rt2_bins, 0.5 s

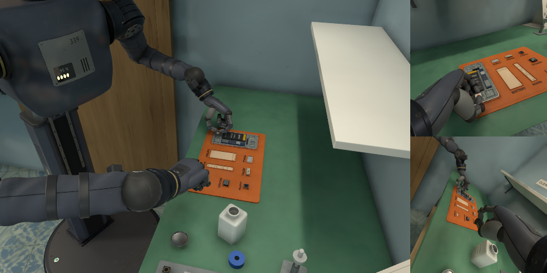R 518 15 118, 5 35 -94, -12 93 34, 0, tips 33 78 95, 29 109 122, 6 40 64, -10 38 59, -22 38 54. L 357 350 13, 25 -40 -88, -89 -45 -4, 0, tips 17 -34 106, 19 -55 108, 7 -43 69, -10 -41 61, -22 -40 55. Camera 848 -370 670, -48 63 -61, 79 62 1

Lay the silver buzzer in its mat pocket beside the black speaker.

0 128 128 128 128 128 128 255 128 128 128 128 128 128 128 128 128 128 128 128 128 128 128 161 63 134 128 128 128 255 128 128 128 128 128 128 128 128 128 128 128 128 128 128 128
